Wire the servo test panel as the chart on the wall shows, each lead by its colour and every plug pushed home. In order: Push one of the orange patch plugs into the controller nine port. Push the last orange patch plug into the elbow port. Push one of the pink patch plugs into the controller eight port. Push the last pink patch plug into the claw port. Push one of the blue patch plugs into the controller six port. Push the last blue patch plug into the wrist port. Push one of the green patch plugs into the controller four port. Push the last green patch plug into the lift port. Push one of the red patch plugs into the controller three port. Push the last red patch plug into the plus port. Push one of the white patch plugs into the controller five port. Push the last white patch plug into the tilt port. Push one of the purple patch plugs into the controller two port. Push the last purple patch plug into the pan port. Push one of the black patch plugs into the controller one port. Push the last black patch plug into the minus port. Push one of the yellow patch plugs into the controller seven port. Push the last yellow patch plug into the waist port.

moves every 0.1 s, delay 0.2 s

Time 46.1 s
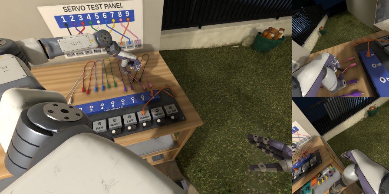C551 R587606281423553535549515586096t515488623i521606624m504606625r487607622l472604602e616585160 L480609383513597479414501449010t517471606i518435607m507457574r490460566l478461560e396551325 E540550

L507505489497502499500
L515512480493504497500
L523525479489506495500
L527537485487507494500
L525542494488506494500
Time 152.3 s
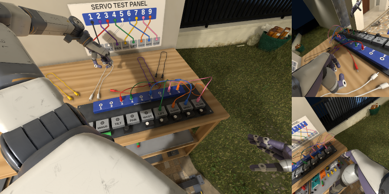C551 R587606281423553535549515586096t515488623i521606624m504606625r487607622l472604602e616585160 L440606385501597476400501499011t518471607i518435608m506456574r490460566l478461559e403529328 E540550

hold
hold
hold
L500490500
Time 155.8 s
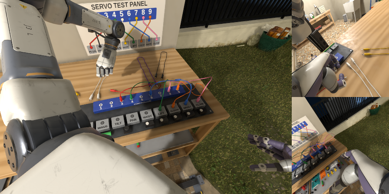C551 R587606281423553535549515586096t515488623i521606624m504606625r487607622l472604602e616585160 L443604373476597504515500599011t518471607i518435608m506456574r490460566l478461559e423519338 E540550

B514490500
B527481500
B537474500
B540472500
L502499500500500501500 B536475500
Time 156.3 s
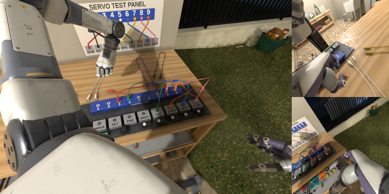C551 R588605281423553535550515586096t515488623i521606624m504606625r487607622l472604602e620585161 L443604373476597504516499599011t518471607i518435608m506456574r490460566l478461559e427519339 E540550

B525483500
B511493500
hold
hold
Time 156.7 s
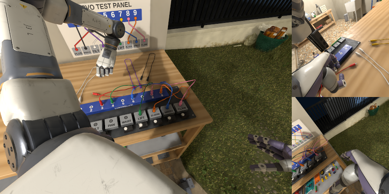C551 R587606281423553535549515586096t515488623i521606624m504606625r487607622l472604602e615585160 L442603372475597504515500599011t518471607i518435608m506456574r490460566l478461559e422518337 E540550

hold
hold
hold
hold
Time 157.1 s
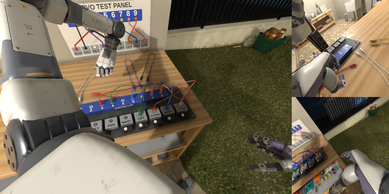C551 R588606281423553535549515586096t515488623i521606624m504606625r487607622l472604602e617585160 L443604373475597504515500599011t518471607i518435608m506456574r490460566l478461559e423518338 E540550

hold
L489504501501501502500
L479510501501503505500
L474520497501504508500
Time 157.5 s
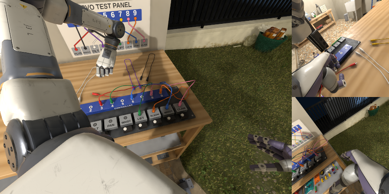C551 R587606281423553535549515586096t515488623i521606624m504606625r487607622l472604602e616585160 L442604373475597505516499599011t518471607i518435608m506456574r490460566l478461559e423519337 E540550

L473530492502505510500
L479539487503505511500
L486543483503505511500
L492538483502504508500
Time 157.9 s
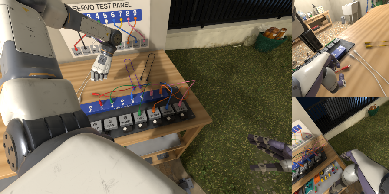C551 R587606281423553535549515586096t515488623i521606624m504606625r487607622l472604602e616585160 L430616370462592509523499597011t518471607i518435608m506456574r490460566l478461559e423522339 E540550

L496532485501502504500
L497525488500501502500
L498519491
L499513494
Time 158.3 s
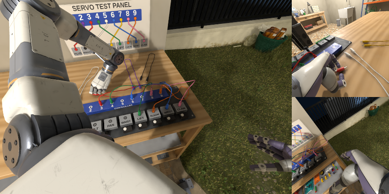C551 R587606281423553535549515586096t515488623i521606624m504606625r487607622l472604602e616585160 L428629364455588512526500597011t518471607i518435608m506456574r490460566l478461559e426527343 E540550

L499509496
L499505498
hold
Lt498500500i499499501
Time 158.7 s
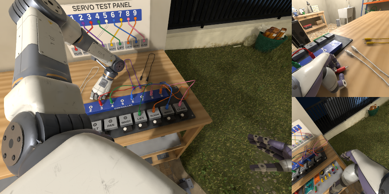C551 R587606281423553535549515586096t515488623i521606624m504606625r487607622l472604602e616585160 L427633362454588513527500596010t519471606i518436607m506456574r490460566l478461559e427529344 E540550

hold
Lt498495500i500504501
hold
Li500504501
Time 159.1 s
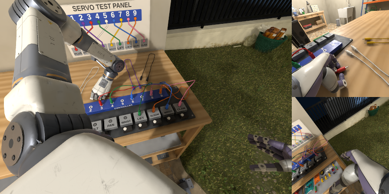C551 R587606281423553535549515586096t515488623i521606624m504606625r487607622l472604602e616585160 L427633362455588512526500596008t518470606i518437607m506456574r490460566l478461559e427529344 E540550

Li500504501
Lt499498501i500504501
Li500504501
Lt500500499i500502499
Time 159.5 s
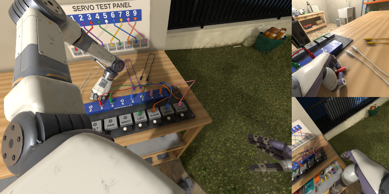C551 R587606281423553535549515586096t515488623i521606624m504606625r487607622l472604602e616585160 L427633362455588512526500596003t518467606i518440608m506456574r490460566l478461559e427529344 E540550

Lt500495497i501506497m500500498r500500498l501500498
Lt501489494i502510494m500500497r500500497
Lt501488494i502511494m500500497l501500497
R500500501 Lt501488495i502511495m500500497r500500497
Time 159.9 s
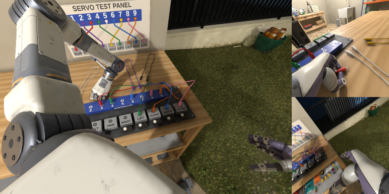C551 R587606281423553535549515586096t515488623i521606624m504606625r487607622l472604602e616585160 L427633362455588512526500596001t518465605i519443606m506456572r490460564l479461558e427529344 E540550

L500498501m500500497r500500497l501500498
L500493501m500500497l501499498
L500482500t501490495i502510495m500500497r500500497l500500498
L501471498t500494497i501506497m500500497l500500498
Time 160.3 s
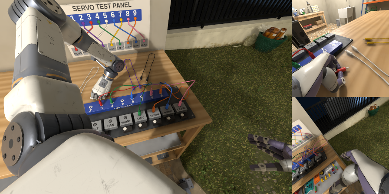C551 R588606281423553535549515586096t515488623i521606624m504606625r487607622l472604602e616585160 L427632361455588512526500596000t518465605i519443607m506456568r490460561l479460555e426528343 E540550

L505459494t500496498i501505498m500500497r500499497l500500498
L509452490t500495498i501505497m500500497l500499498
L513450486r500499498
L515451484t501493497i501507496m500499498r500499499l500499499
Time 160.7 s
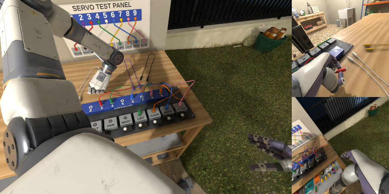C551 R588606281423553535549515586096t515488623i521606624m504606625r487607622l472604602e616586160 L429617359455588512527500596001t518465605i519443608m506456565r490459558l479460552e422518337 E540550

L515459484t501492496i501508496r500499499l500499499
L512469487t501490495i502509495
L507483493t501489495i502510494r499499499l500499499
Lt502488494i503512493r499499499
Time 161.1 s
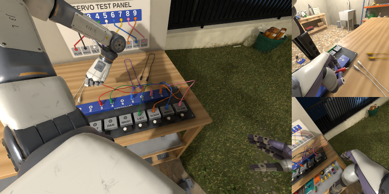C551 R587606281423553535549515586096t515488623i521606624m504606625r487607622l472604602e616586160 L435599353455588513527500596001t518465605i518443607m506455563r490458557l478459551e421507330 E540550

L500500500500500500500t501492496i501508495
Lt501496498i501505498r500499499
L500500500
Lr500499500 B499500500
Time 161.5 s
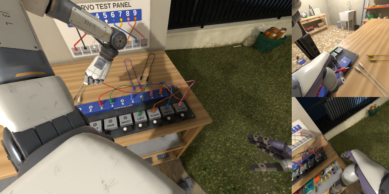C551 R587606281423553535549515586096t515488623i521606624m504606625r487607622l472604602e616586160 L436598352455588513527500596001t518465605i518443607m506455563r490458556l478458551e421506329 E540550

Li501505497 B494504500
B485511500
B474518500
R496498499 B463525500
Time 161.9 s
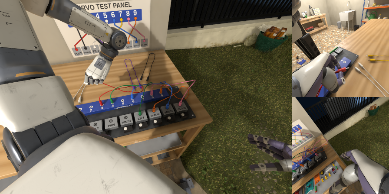C551 R587606281423553535549515586096t515488623i521606624m504606625r487607622l472604602e617585160 L435597352454588512527500596001t518465605i518443607m506455563r490457556l478458551e422506329 E540550

L497500498 B456531500
B451535500
B448537500
B447537500
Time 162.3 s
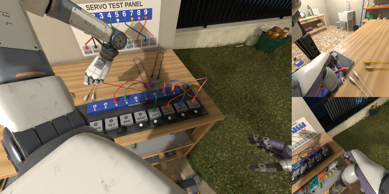C551 R587606281423553535549515586096t515488623i521606624m504606625r487607622l472604602e616585160 L436598352455588513527500596001t518465605i518443607m506455563r490457556l478458551e421506329 E540550

B449535500
B454532500
B461528500
B469522500
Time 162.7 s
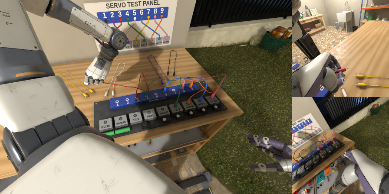C551 R588605281423553535549515586096t515488623i521606624m504606625r487607622l472604602e617586160 L436598353455588513527500596001t518465605i518443607m506455563r490457556l478458551e422506329 E540550

B478515500
B490507500
hold
hold
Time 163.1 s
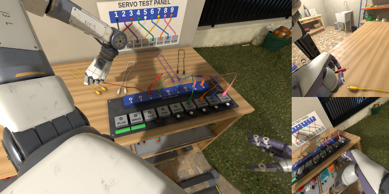C551 R588605281423553535550515586096t515488623i521606624m504606625r487607622l472604602e617586160 L436598353455588513527500596001t518465605i518443607m506455563r490457556l478458551e422506329 E540550

hold
hold
hold
hold
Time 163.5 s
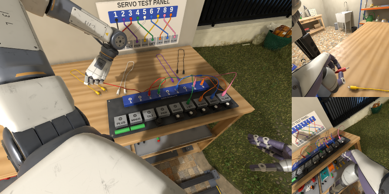C551 R587606281423553535549515586096t515488623i521606624m504606625r487607622l472604602e616585160 L436598352455588513527500596001t518465605i518443607m506455563r490457556l478458551e421506329 E540550

hold
L507500494500497492500
L513499487501494483500
L516499481501492477500
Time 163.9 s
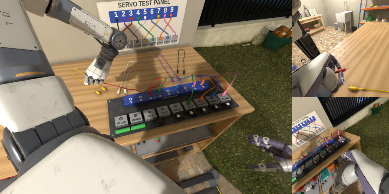C551 R587606281423553535549515586096t515488623i521606624m504606625r487607622l472604602e616585160 L437598351458590512525499597001t518465605i518443607m506455563r490457556l478458551e419506328 E540550

L518499479501492474500
L520499479501491473500t501495498
L521499479500491472500
L520499479500491472500
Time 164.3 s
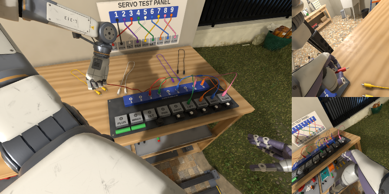C551 R587606281423553535549515586096t515488623i521606624m504606625r487607622l472604602e616585160 L447598343496599512509489599001t518465606i518443607m506455563r490457556l478458551e404510316 E540550

L520500479501491472500t501493497i502507496
L520500479501491473500t501492496i502508495
L520500479501491472500t501490496i502509495
L520501479500491472500t501489495i501511494
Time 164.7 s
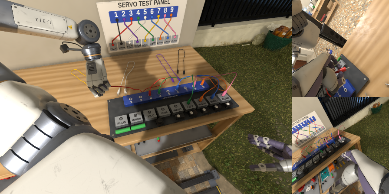C551 R587606281423553535549515586096t515488623i521606624m504606625r487607622l472604602e616585160 L456597335529595515493487599001t518465605i519443607m506455563r490457556l478458551e393512303 E540550

L520503479500491472500t501488494i501512493
L519506480501491473500
L517510481501491473500t502487493i502513492
L515515483501491474500
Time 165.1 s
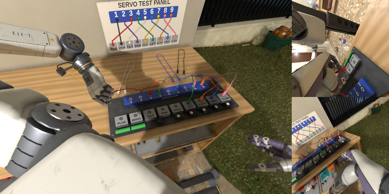C551 R587606281423553535549515586096t515488623i521606624m504606625r487607622l472604602e616585160 L466598327561576523475491596001t518465606i523443608m506455563r490457556l478458551e386517290 E540550

L512520486501492476500
L508525490500494481500t502488494i500511493
L505528494500497488500t502493497i500507496
L502527497500499495500t502491496i501508496
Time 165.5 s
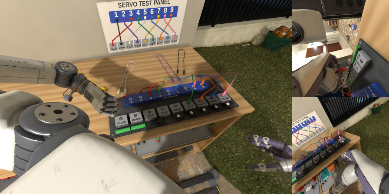C551 R587606281423553535549515586096t515488623i521606624m504606625r487607622l472604602e616585160 L473605322580551532463500593000t518465606i519443607m506455563r490457556l478458551e380528286 E540550

L500523499t502490495i502510495
L500515499500500500500t501488494i502511494
L500508499t501492497i501508496
L499503500t501494498i501506497
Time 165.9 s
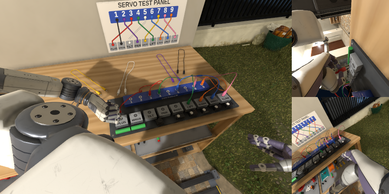C551 R587606281423553535549515586096t515488623i521606624m504606625r487607622l472604602e616585160 L473614321582547533462502592000t519465606i518443608m506455563r490457556l478458551e380534291 E540550

hold
L500500500t501494497
hold
hold
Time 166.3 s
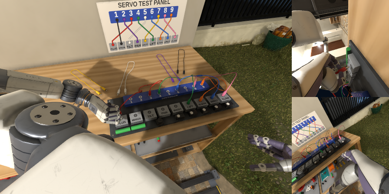C551 R587606281423553535549515586096t515488623i521606624m504606625r487607622l472604602e616585160 L473615321582547533462502592001t519465606i518443608m506455563r490457556l478458551e380534292 E540550

L501501500502500501500
L501502500504500501500
hold
L501501500502500500500
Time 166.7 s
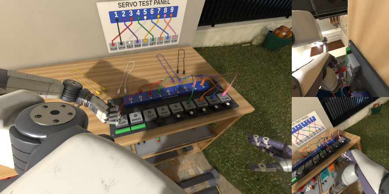C551 R587606281423553535549515586096t515488623i521606624m504606625r487607622l472604602e616585160 L473615321581547534462499592001t519465606i518443608m506455563r490457556l478458551e380534292 E540550

hold
hold
hold
L500502500
L500505500
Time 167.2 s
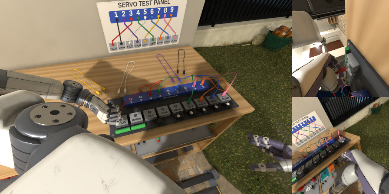C551 R587606281423553535549515586096t515488623i521606624m504606625r487607622l472604602e616585160 L474616321581546535462497592001t519465606i518443608m506455563r490457556l478458551e380534291 E540550

L500506500
L499505500
L498502499
L496501499t500493497
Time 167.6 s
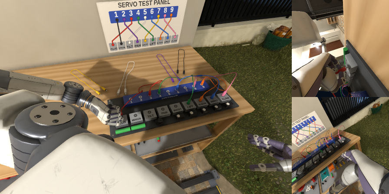C551 R587606281423553535549515586096t515488623i521606624m504606625r487607622l472604602e616585160 L474617321582546535462497592001t519465606i518443608m506455563r490457556l478458551e380535293 E540550

L496502499t501491496i502508495
L497502499t501490495i502509494
Lt502489495i502511494
Lt502488494i502512493
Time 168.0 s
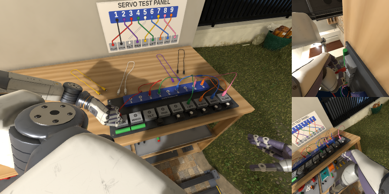C551 R587606281423553535549515586096t515488623i521606624m504606625r487607622l472604602e616585160 L472618320581546535462497592001t518465606i519443608m506455563r490457556l478458551e380535292 E540550

Lt502486493i503513492
hold
Lt502484491i503515490
L499503501t503483490i504517489
L499505502i504517488
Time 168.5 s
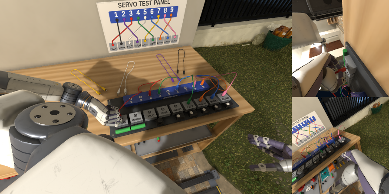C551 R587606281423553535549515586096t515488623i521606624m504606625r487607622l472604602e616585160 L472618320581546535462497592000t518464606i518443608m506455563r490457556l478458551e380535292 E540550

L499507503
L499507502
L498507502
L498508503
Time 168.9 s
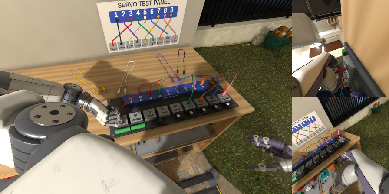C551 R587606281423553535549515586096t515488623i521606624m504606625r487607622l472604602e616585160 L472619320582546535462498592000t518464606i518443608m506455563r490457556l478458551e380536293 E540550

L498509503
L498509503
hold
L498507502
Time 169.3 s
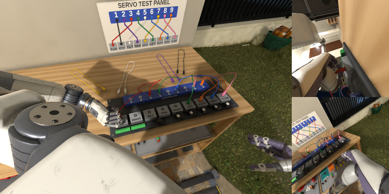C551 R587606281423553535549515586096t515488623i521606624m504606625r487607622l472604602e616586160 L472621321582546535462498592000t517464606i518442608m506455563r490457556l478458551e380537295 E540550

hold
L498506502
L498502502
L499499501
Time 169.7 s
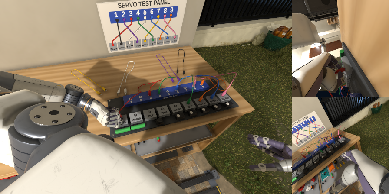C551 R587606281423553535549515586096t515488623i521606624m504606625r487607622l472604602e616586160 L472621321582546535462498592000t516464605i518442608m506455563r490457556l478458551e380537295 E540550

hold
L499499501t503483490
hold
hold
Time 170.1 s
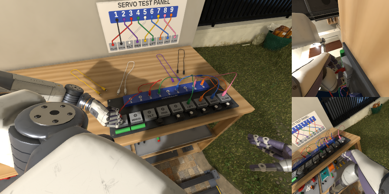C551 R587606281423553535549515586096t515488623i521606624m504606625r487607622l472604602e616585160 L472621320581546535462498592000t517464606i518442608m506455563r490457556l478458551e380536294 E540550

Lt501491496i502510495
Lt500501500i500501500
Lt500502500i500498500
Lt500505501i499496499
Lt500506501i499493499m500501503r500501502l500501501
Lt500505500i499494499m500501506r500503504l501502505
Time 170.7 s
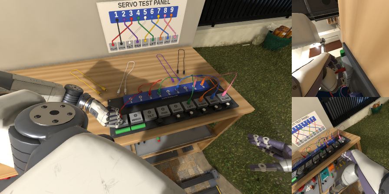C551 R587606281423553535549515586096t515488623i521606624m504606625r487607622l472604602e616585160 L472621320581546535462497592003t517466606i518440609m506455563r490457556l478458551e380536294 E540550

Lt501502500i500497500r500501505l500501504
Lm500500506r500501503l501502504
L498499499i500501500m500500506r500500502l501501504
L493497497r500500502l501501504
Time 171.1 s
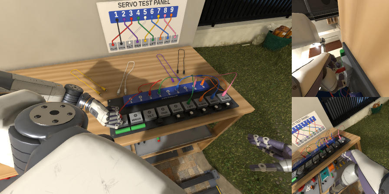C551 R587606281423553535549515586096t515488623i521606624m504606625r487607622l472604602e616585160 L472621321581546535462497592011t517471606i517434608m506456568r490459560l478460555e380536294 E540550

L492491497r500500502
L496484498r500500502
L499475499r500500502l500500501e498489481
L500467500r500500502
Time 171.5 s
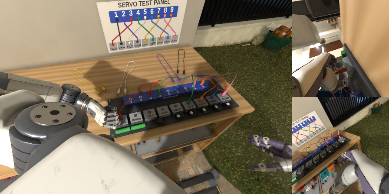C551 R587606281423553535549515586096t515488623i521606624m504606625r487607622l472604602e616585160 L470618320581546535462497592010t518471607i517435608m506457574r490459563l479461559e380533290 E540550

L500461500
L501460499r500501501
L501464500r500501501
L500472501
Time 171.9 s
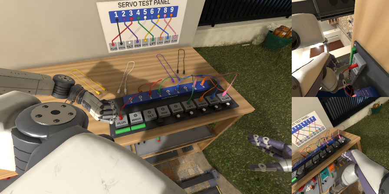C551 R587606281423553535549515586096t515488623i521606624m504606625r487607622l472604602e616585160 L470604319581547535462497592010t518471607i517435608m506457574r490459565l478461559e380526279 E540550

L500481501
L500492500
hold
L500500500
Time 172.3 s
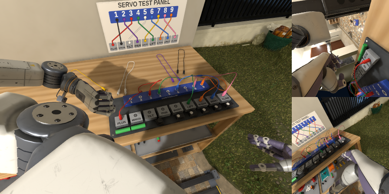C551 R587606281423553535549515586096t515488623i521606624m504606625r487607622l472604602e616585160 L470593320581547535462497592010t518471607i517435608m506457574r490460566l478461559e381522274 E540550

hold
L500500501499500500500
L499501502498499501500e499503500
L498503504497499502500e498505502
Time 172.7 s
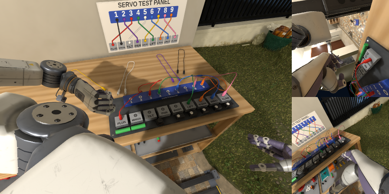C551 R587606281423553535549515586096t515488623i521606624m504606625r487607622l472604602e616585160 L470593320581547535462498592010t518471607i517435608m506457574r490460566l478461559e381522275 E540550

L496505506496498503500e498507503
L495506509493497504500e498508506
L493508513491496506500e497510508
L492509516489495508500e497512511
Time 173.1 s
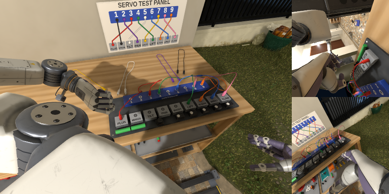C551 R587606281423553535549515586096t515488623i521606624m504606625r487607622l472604602e616585160 L468595323578553534458504591010t518471607i517435608m506457574r490460566l478461559e380525276 E540550

L491510518488494509500e497513511
L491511521486492510500e498515514
L490511524485491511500e498516515
L490511526484489512500e499517517
